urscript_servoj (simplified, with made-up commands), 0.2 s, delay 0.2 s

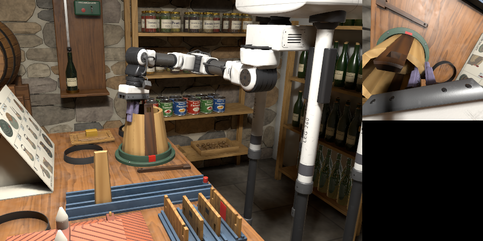R joints 84 90 -81 118 -86 90 -85, 654 -165 163, 12 7 -99, 86 49 15, 12. Torso joints 665. Base. Camera 893 978 502, -34 -90 -29, -94 35 2
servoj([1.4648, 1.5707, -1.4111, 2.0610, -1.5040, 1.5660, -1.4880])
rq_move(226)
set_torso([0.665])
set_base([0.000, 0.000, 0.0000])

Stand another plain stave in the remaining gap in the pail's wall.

rq_move(191)
